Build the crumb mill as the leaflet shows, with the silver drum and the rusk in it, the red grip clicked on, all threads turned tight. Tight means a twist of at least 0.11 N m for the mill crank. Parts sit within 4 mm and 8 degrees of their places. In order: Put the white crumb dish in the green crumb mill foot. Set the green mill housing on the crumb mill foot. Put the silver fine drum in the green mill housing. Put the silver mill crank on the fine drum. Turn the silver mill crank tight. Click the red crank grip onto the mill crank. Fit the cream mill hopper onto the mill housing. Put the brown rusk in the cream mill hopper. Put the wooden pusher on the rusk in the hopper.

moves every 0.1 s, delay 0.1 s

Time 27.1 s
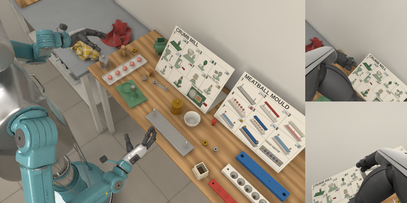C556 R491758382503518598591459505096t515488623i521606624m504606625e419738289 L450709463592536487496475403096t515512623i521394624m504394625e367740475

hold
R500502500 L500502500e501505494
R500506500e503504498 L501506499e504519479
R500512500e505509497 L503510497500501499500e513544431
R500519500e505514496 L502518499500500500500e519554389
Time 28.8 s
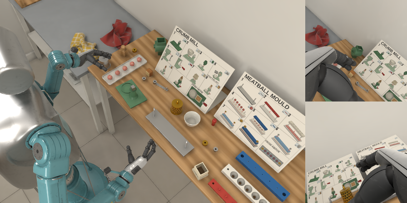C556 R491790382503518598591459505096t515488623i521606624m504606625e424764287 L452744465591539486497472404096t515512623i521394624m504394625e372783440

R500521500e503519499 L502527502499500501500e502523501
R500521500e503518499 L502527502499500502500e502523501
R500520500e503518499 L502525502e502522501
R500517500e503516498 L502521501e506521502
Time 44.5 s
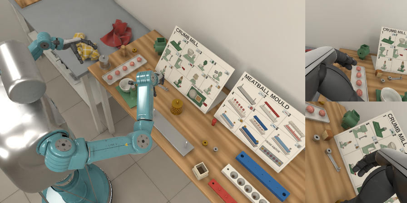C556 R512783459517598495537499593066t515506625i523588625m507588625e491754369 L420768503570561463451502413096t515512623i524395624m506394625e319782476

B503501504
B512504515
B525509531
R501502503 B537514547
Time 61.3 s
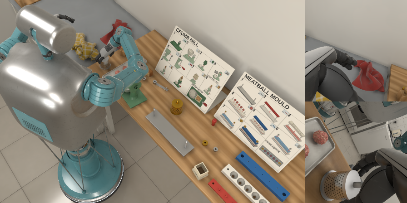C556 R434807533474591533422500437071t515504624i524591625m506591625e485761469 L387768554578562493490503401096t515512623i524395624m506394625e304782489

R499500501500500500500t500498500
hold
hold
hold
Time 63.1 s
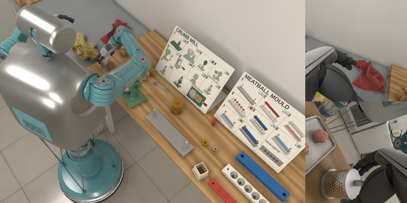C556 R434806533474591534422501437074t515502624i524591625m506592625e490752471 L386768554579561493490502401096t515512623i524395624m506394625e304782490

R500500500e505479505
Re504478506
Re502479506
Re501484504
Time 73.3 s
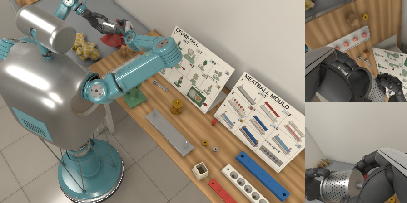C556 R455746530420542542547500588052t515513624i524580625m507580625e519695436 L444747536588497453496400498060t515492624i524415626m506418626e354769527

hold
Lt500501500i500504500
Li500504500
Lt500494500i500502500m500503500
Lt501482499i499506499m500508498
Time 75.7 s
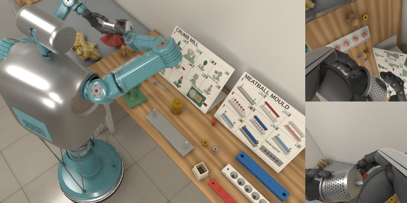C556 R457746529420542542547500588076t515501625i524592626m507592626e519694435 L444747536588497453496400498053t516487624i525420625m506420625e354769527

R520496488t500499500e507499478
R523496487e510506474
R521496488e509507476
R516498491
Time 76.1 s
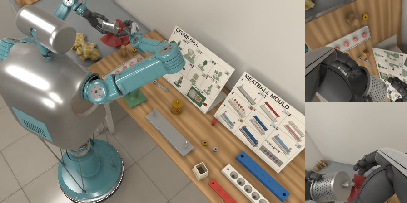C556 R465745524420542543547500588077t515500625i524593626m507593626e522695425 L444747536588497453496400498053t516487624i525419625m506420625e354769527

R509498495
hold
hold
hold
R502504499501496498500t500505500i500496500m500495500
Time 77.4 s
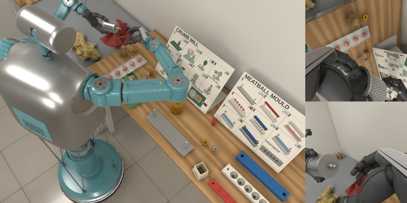C556 R475755519417553521511480597044t515516625i524576626m507575626e530732417 L444747536588497453496400498053t516487624i525420625m506420625e354769527

R510516495508483493500t499500500i500499500m500499500e495528509 Lt501472495i497517497
R510516495508483492500t500501500i500501500m500501500e495524510
R511517495507484492500t500499500
R510516495507484492500m500501500
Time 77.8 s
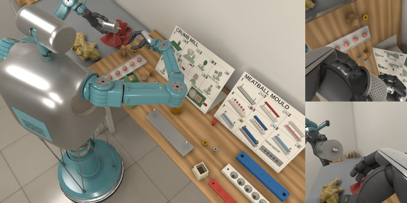C556 R479762517420560507485469594040t515519624i524574625m507574625e528741421 L444747536588497453496400498053t516487624i524420625m506420625e354769527

R510516495508483492500
R510516495508483491500
R510516495507484491500
R509516495507484491500
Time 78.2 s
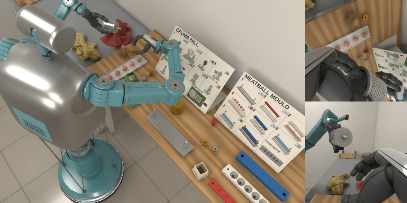C556 R484769514428569496460462583041t515519624i524574625m507575625e526744427 L444747536588497453496400498053t516488624i524420625m506420625e354769527

R509516495507483492500
R510515495507483492500
R510516494507483491500
R510516494508484491500
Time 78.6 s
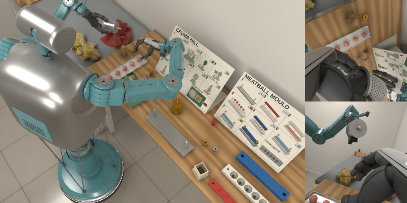C556 R488776512438578488437460567041t515519624i524574625m507575625e523746435 L444747536588497453496400498053t516488624i524420625m506420625e354769527

R509516494507484492500e494497517
R509516494507483492500
R509516494507483491500
R509517494507483491500
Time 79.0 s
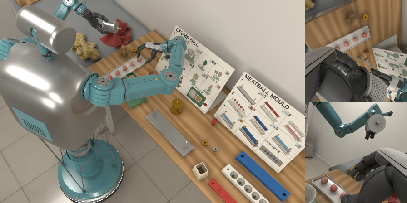C556 R493784509451586484419462545041t515519624i524574625m507575625e520745442 L444747536588497453496400498053t516488624i524420625m506420625e354769527

R510516494507484491500
R510516494508484492500
R509516494508483492500e495495510
R509517493507483491500
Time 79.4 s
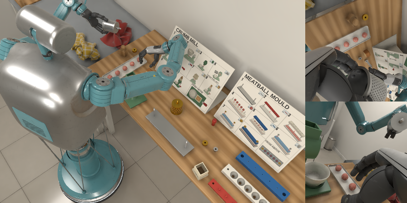C556 R497791506465592484407469521041t515519624i524574625m507575625e518744447 L444747536588497453496400498053t516488624i524420625m506420625e354769527

R509516493507484491500
R509516493507484492500
R510516493507483492500
R510517493508483491500
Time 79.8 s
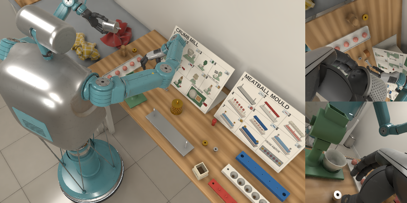C556 R502798504480597488402479495041t515519624i524574625m507575625e516744449 L444747536588497453496400498053t516488624i524420625m506420625e354769527

R509517493508484491500
R509516493507485492500
R508514493506486493500
R507512494505488494500
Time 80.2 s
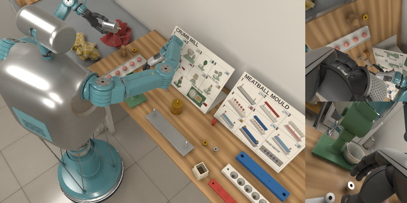C556 R506805501494600495405493471041t515519624i524574625m507575625e517745447 L444747536588497453496400498053t516488624i524420625m506420625e354769527

R505509496504491495500
R503505498502495497500
R501502499501498499500
hold
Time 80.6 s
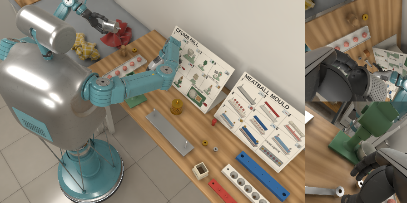C556 R508808500500600500408500460041t515519624i524574625m507575625e518745446 L444747536588497453496400498053t516488624i524420625m506420625e354769527

hold
R500507500e499500502
R500515500t500502500i500498500m500498500e497503504 Lt500471495
R500520500t500504500
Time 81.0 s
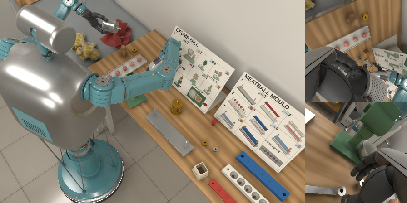C556 R509811500500600500408500460040t515519624i524574625m507574625e517745447 L444747536588497453496400498053t515488624i524420625m506420625e354769527

R500522500t500502500
R500520500t500504500i500498500m500498500
R500516500t500499500i500500501m500500501
R499509499i500501500m500501500
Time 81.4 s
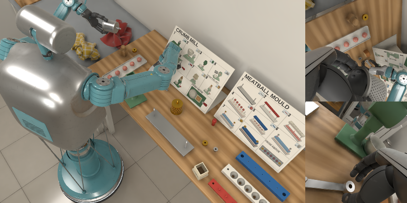C556 R508819500499600500408499460034t515523624i524572625m507572625e515749449 L444747536588497453496400498053t514488624i524420625m506420625e354769527

Ri500501500m500501500
hold
R501500500t500503500i500497500m500497500
Rt500505500i500495500m500495500
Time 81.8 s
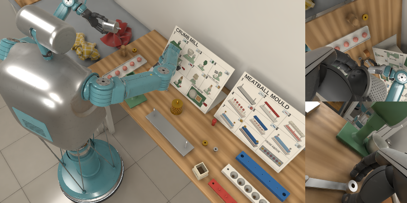C556 R508820499500600500408500460036t515521624i524572625m507573625e514750449 L444747536588497453496400498053t514488624i524420625m506420625e354769527

Ri500495500m500495500
Rt500504500i500495500m500495500
Rt500504500i500495500m500495500
Rt500504500i500495500m500495500 Lt503471495i497516498
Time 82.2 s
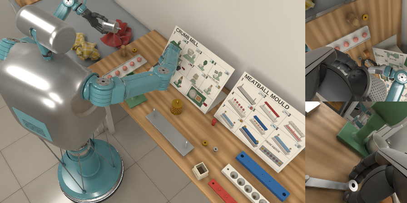C556 R509820499500600500408500460024t515527624i524566625m507566625e514750449 L444747536588497453496400498053t514488624i524420625m506420625e354769527

Rt500504500i500495500m500495500
Rt500504500i500495500m500495500
Rt500504500i500495500m500495500
Rt500501500i500499500m500499500
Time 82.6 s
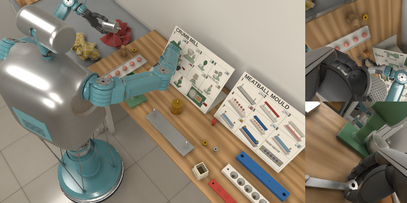C556 R508820499500600500408500460016t515530625i524561626m507560626e514750449 L444747536588497453496400498053t515488624i524420625m506420625e354769527

R500500500t500509497i499496498m500496498
Rt501518494i498492497m499493496
Rt502524491i498488495m499489494
Rt502522492m499490495
Rt502522492i498488496m500489495
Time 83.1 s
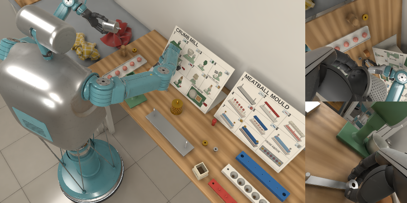C556 R509820500500600500408500460012t515532624i524560625m506560625e514750449 L444747536588497453496400498053t515488624i524420625m506420625e354769527

hold
hold
R500488500
R500475500
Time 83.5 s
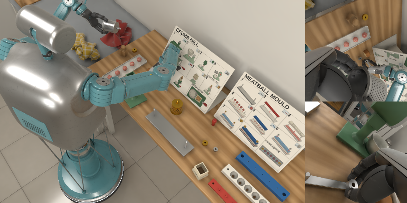C556 R508820499500600500408500460012t515532624i524559625m507560625e515749448 L444747536588497453496400498053t515488624i524420625m506420625e354769527

R500461500
R499453500499501501500
R499448500498503503500e509477495
R499449499496506506500e507478497
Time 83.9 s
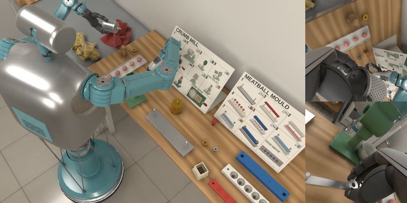C556 R508803500499600500408499461012t515532624i524559625m507560625e519741445 L444747536588497453496400498053t515488624i524420625m506420625e354769527

R498455498494509508500
R498462498493512510500
R497469498492512512500
R498475497492512512500
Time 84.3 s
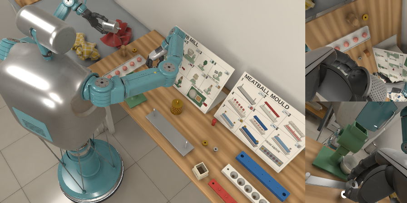C556 R507785499487599493404485475012t515532624i524559625m507560625e521736445 L444747536588497453496400498053t515488624i524420625m506420625e354769527

R497478497492513511500
R497478497492513511500
R498479496492513512500
R498479496493512512500
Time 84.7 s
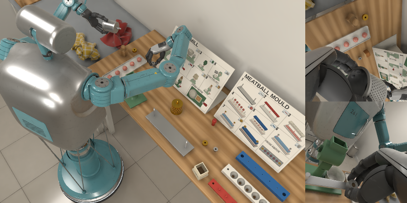C556 R505775497469594485405468495012t515532624i524559625m507560625e522736443 L444747536588497453496400498053t515488624i524420625m506420625e354769527

R498479496493512511500
R497478497492512511500e505497489
R497480497492512511500
R498482497494511509500
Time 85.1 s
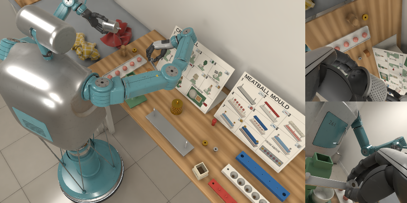C556 R504766495451586482413454516012t515532624i524559625m507560625e524736438 L444747536588497453496400498053t515488624i524420625m506420625e354769527

R498486497495509507500
R499489498496506506500
R499494499498503504500
hold
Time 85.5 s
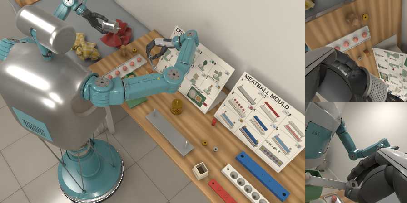C556 R503760494441579483420447529012t515532624i524559625m507560625e525736434 L444747536588497453496400498053t515488624i524420625m506420625e354769527

hold
hold
B497499496
B490497484
B480493468
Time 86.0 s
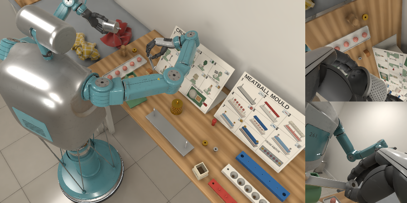C556 R503760493441579484421447530012t515532624i524559625m507560625e525736430 L445748535588497452496400498053t515488624i524420625m506420625e355769526

B470490453
Lt501471494m501516496 B463488441
Rt503522492 B458488434
B457488432
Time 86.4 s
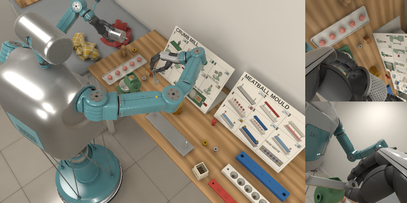C556 R509760461439579493426447541012t515532624i524559625m507560625e521736392 L458747512579497439496400499053t515488624i524420625m506420625e370769516

B459488436
B465489444
B473491455
B482494470
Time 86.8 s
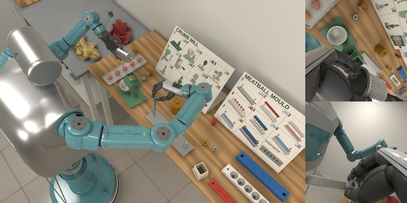C556 R510760422439579505435446554012t516532624i524559625m507560625e509736355 L469747481567497425496400499053t515487624i524420625m506420625e382769503

B492498487
hold
hold
hold
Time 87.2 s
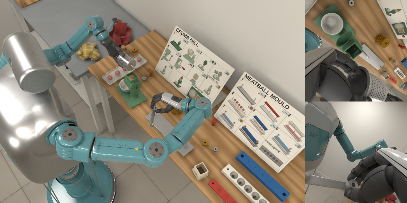C556 R509760415439579507437447557012t516532624i524559625m507560625e507736351 L470747476564497423496400500053t515487624i524420625m506420625e383769501

hold
hold
hold
hold
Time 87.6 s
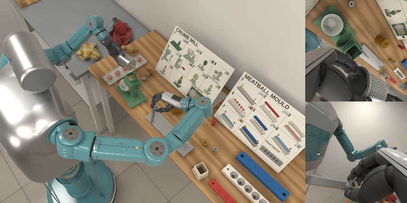C556 R509760415439579507437447557012t516532624i524559625m507560625e507736351 L470747476564497423496400500053t515487624i524420625m506420625e383769501

hold
R499503503499503503500 L495505507501502501500
R498506506499506506500 L491511516503504502500
R496509510498509510500 L486518527504506503500
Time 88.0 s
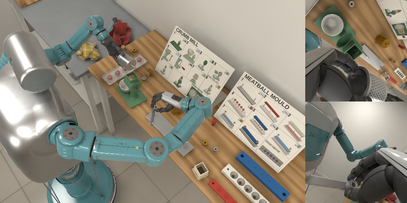C556 R509761416437577508440445559012t516532624i524559625m507560625e507738350 L469749477562499422497400499053t515487624i524420625m506420625e382768502

R496511512498512512500e496519494 L482522532505507504500
R495512512497513514500e494523492 L481526534506508504500e481489516
R495512512497513514500e493524491 L482529532506507504500e481489515
R495512513497513513500e492522491 L485535527505506504500
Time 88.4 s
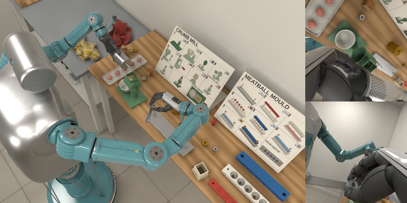C556 R506765421426566516461439569012t516532624i524559625m507560625e505746348 L461759490554508416501400491053t515487624i524420625m506420625e375765508

R495513513498514513500e491522489 L488541520503505503500
R494513512498514514500e490522488 L493546512
R494513512497513514500e488523488 L498547504501501501500
R494513512497513513500e488523489 L506539498
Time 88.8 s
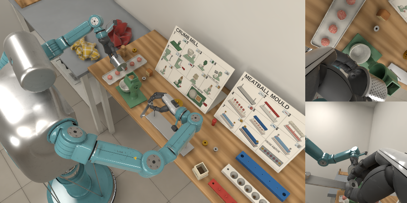C556 R504769427419551529487437576012t516532624i524559625m507560625e501755343 L457777497548513413504401488053t515487624i524420625m506420625e371768506

R494513512497513513500e487522489 L513528495
R494513512498514514500e486521488 L517517493
R494513512498514514500e484522489 L517508492
R494513512497513513500e483522490 L511502495
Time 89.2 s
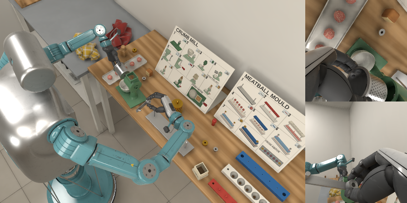C556 R501774433417537543514440579012t516532624i524559625m507560625e495764339 L462787495548513413505401487053t515487624i524420625m506420625e375770503

R493512513497513513500e482522491
R493512513498513513500e481522491
R493512513498514514500e479522492 L500499500
R493513512497514514500e478522493
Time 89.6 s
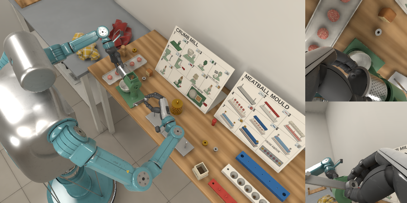C556 R498779439421523557539448576012t516532624i524559625m507560625e488773335 L464788494548514413505401487053t515487624i524420625m506420625e376770503

R492513512497513514500e477521495
R492513513498513513500e476521497
R492512513498513513500e475521499 L500500500
R492512513497513513500e474520499
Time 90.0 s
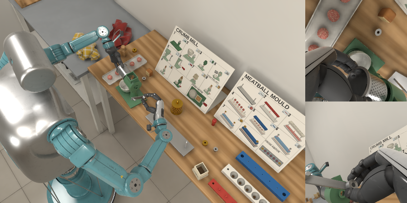C556 R496784444430511570562461568012t516532624i524559625m507560625e478782334 L464787495548514414505401487053t515487624i524420625m506420625e376770503

R492512513497513513500e474519501
R491511514497513513500e475517503
R490509515498511511500e477515506
R489505517499507507500
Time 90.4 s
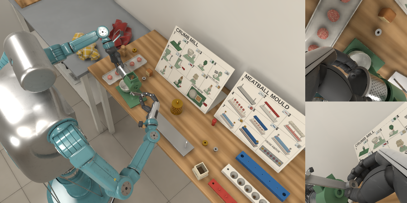C556 R493788450443502582580478556012t516532624i524559625m507560625e467789335 L464788494548514413505401487053t515487624i524420625m506420625e376770503

R489502517
R493500511
R497500504
hold
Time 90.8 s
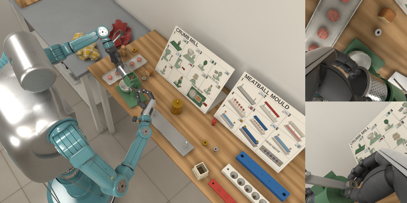C556 R490789456446500584583481553012t516532624i524559625m507560625e466791338 L464788495548514414505401487053t515487624i524420625m506420625e376770503

hold
R500500500
L501500499
L503500498500501499500
L504500497
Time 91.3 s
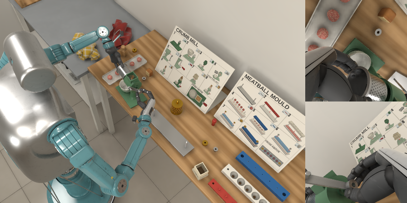C556 R489789456446501584583481553012t516532624i524559625m507560625e466791338 L465788494548513413504401487053t515487624i524420625m506420625e377770503

L504499496500501500500
L503500496
L503500496
L503501495
